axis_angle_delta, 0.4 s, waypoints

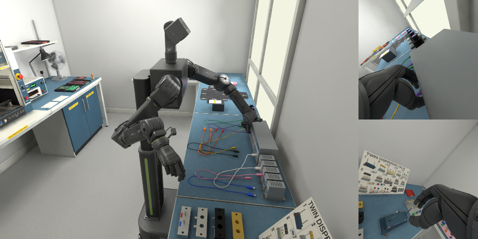R 183 -601 1160, 25 -17 -95, 60 -75 29, 25, tips 12 20 105, 20 58 105, 5 58 105, -8 33 55, -18 32 50. L 566 267 867, 12 1 -99, 10 -100 0, 25, tips 12 -20 104, 20 -58 105, 6 -58 105, -9 -34 53, -18 -33 48. Base. Camera 283 -1186 1698, -14 87 -46, 99 15 -1

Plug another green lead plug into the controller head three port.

right position: 0.0 0.0 0.0; gripper: 2.5; thumb: 0.0 0.0 0.0; index: 0.0 0.1 0.1; middle: 0.0 0.0 0.0; little: 0.0 0.0 -0.1
left position: -6.7 2.5 2.5; rotation: -0.50 0.19 -0.84 6.9; gripper: 2.5; thumb: 0.0 0.0 0.0; index: 0.0 0.0 0.0; middle: 0.0 0.0 0.0; ring: 0.0 0.0 0.2; little: 0.1 0.0 0.1
base: 0.0 0.0 0.0
